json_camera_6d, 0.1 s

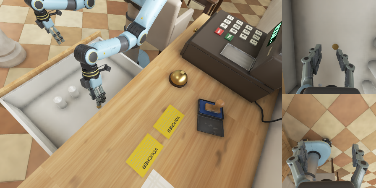R -561 -369 905, -9 43 90, -77 -60 20, 104. L -210 29 665, -3 76 65, -80 -40 44, 40. Camera 702, 13 -47 -88
{"right": {"position": [-0.561, -0.369, 0.905], "rotation": [-0.626, 0.677, -0.387, -0.774, -0.599, 0.204], "gripper": 0.104}, "left": {"position": [-0.210, 0.029, 0.665], "rotation": [-0.597, 0.505, -0.623, -0.802, -0.402, 0.442], "gripper": 0.040}}

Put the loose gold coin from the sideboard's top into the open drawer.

{"right": {"position": [-0.560, -0.369, 0.905], "rotation": [-0.626, 0.677, -0.387, -0.774, -0.600, 0.204], "gripper": 0.104}, "left": {"position": [-0.204, 0.003, 0.613], "rotation": [-0.573, 0.472, -0.670, -0.808, -0.462, 0.366], "gripper": 0.056}}
